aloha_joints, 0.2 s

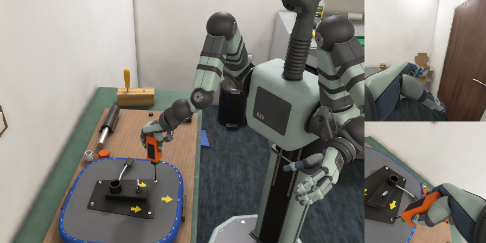R joints 149 -10 25 113 49 -22 64, 480 -192 245, 4 -4 -100, 48 -88 6, 36, tips 12 7 104, 17 56 105, 3 56 105, -10 57 103. L joints 170 -18 -66 144 -69 19 31, 432 312 469, 75 -47 -47, -61 -76 -23, 81, tips 13 10 103, 18 -89 104, 3 -89 105, -11 -90 102. Torso joints 761. Base. Camera 944 594 992, -49 -65 -58, -81 59 2
[2.963, -0.311, -1.152, 2.510, -1.203, 0.324, 0.539, 1.00, 0.013, 0.010, 0.103, 0.018, -0.089, 0.104, 0.003, -0.089, 0.105, -0.011, -0.090, 0.102, 2.594, -0.178, 0.428, 1.980, 0.856, -0.377, 1.109, 0.45, 0.012, 0.007, 0.104, 0.017, 0.056, 0.105, 0.003, 0.056, 0.105, -0.010, 0.057, 0.103, 0.761, 0.000, 0.000, 0.000]

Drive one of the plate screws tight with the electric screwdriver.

[2.961, -0.315, -1.150, 2.507, -1.202, 0.326, 0.546, 1.00, 0.013, 0.010, 0.103, 0.018, -0.089, 0.104, 0.003, -0.089, 0.105, -0.011, -0.090, 0.102, 2.578, -0.184, 0.427, 1.981, 0.853, -0.368, 1.119, 0.26, 0.013, 0.038, 0.098, 0.017, 0.036, 0.098, 0.003, 0.044, 0.101, -0.010, 0.051, 0.102, 0.761, 0.000, 0.000, 0.000]
